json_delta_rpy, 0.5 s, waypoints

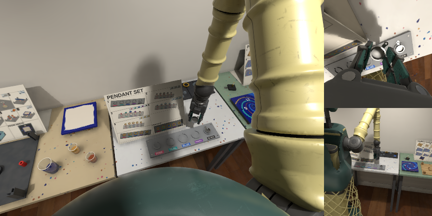R 547 -341 934, 0 0 -100, -63 -78 1, 39. Base. Head -16 51. Camera 123 -21 1637, 60 -17 -78, -28 -96 0

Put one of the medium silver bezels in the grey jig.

{"arm": {"position": {"x": -41.6, "y": 108.1, "z": -34.5}, "rotation": {"roll": 0.1, "pitch": 0.6, "yaw": 39.8}, "grip": 0.30}}
